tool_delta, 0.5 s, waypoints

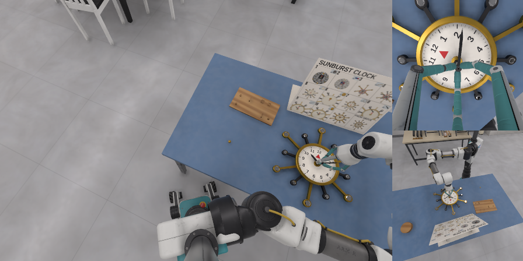R 602 865 168, 0 100 0, -40 0 -92, 9, tips 0 -10 198, 10 6 199, -10 5 199. Base. Camera 1756, -1 93 36, 100 1 0

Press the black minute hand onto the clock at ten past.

R501495500500500491491t500509497i486491494m514495495 B500500500
